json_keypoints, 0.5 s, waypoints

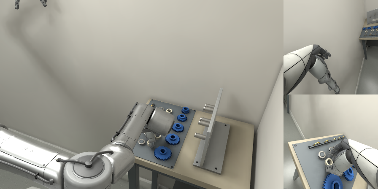R 655 -278 18, 0 -1 -100, 40 92 -1, 22, tips 15 31 134, 26 69 135, 7 69 135, -11 45 63. L 396 404 451, 0 0 -100, -100 0 0, 104, tips 9 10 133, 25 -112 135, 6 -113 135, -11 -113 131. Base. Camera 280 -862 758, 40 71 -58, 87 -49 0
{"right": {"points": [655.8, -276.9, 138.0, 646.8, -296.9, 18.2, 663.5, -258.7, 17.9], "thumb": [15.4, 31.4, 133.9], "index": [26.1, 69.1, 135.2], "middle": [6.9, 69.5, 135.4], "ring": [-10.9, 44.5, 63.4]}, "left": {"points": [396.4, 404.1, 570.5, 334.2, 403.9, 450.7, 457.9, 404.0, 450.4], "thumb": [8.8, 10.0, 133.1], "index": [24.9, -112.4, 134.9], "middle": [6.5, -112.6, 135.3], "ring": [-11.4, -113.3, 131.3]}, "base": [0.0, 0.0, 0.000]}

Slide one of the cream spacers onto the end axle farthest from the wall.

{"right": {"points": [644.0, -257.3, 164.0, 661.3, -302.0, 53.2, 672.7, -277.7, 48.5], "thumb": [16.4, 47.4, 129.4], "index": [24.7, 61.3, 133.1], "middle": [6.6, 62.2, 132.4], "ring": [-11.0, 45.7, 60.4]}, "left": {"points": [396.1, 404.1, 570.6, 334.1, 404.0, 450.7, 457.8, 404.1, 450.5], "thumb": [8.8, 9.9, 133.1]}}
